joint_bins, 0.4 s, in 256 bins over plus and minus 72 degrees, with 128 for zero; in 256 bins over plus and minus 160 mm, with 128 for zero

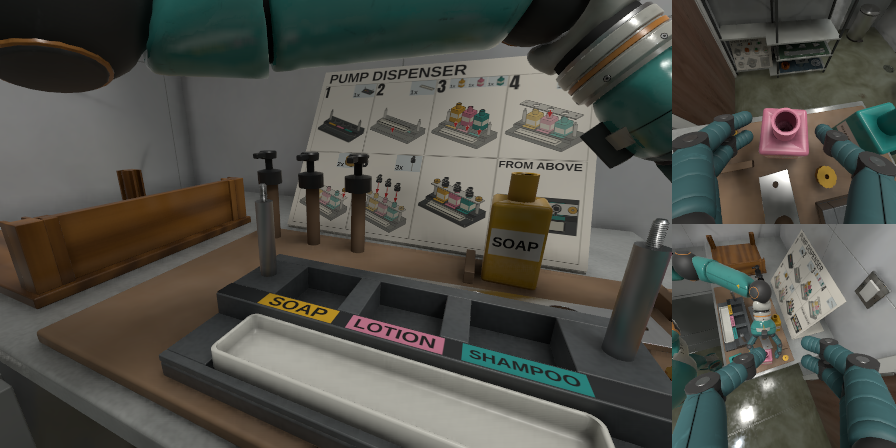R joints 32 107 32 96 130 -93 71, 359 -349 436, 49 47 -73, 78 -61 14, 38, tips 0 -28 145, 12 26 147, -12 26 147. L joints 94 7 -60 62 -70 71 -147, 382 -263 95, -38 -59 -71, -84 55 0, 68, tips 0 43 146, 12 -42 147, -12 -42 147. Torso joints 470. Base. Head 4 17. Camera 201 6 166, 95 6 -30, 6 -100 0

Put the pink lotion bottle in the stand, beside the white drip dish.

128 128 128 128 128 128 128 77 128 128 128 128 128 128 128 128 128 126 127 127 128 127 126 127 137 128 128 128 128 128 128 128 128 128 128 128 128 128 128 128
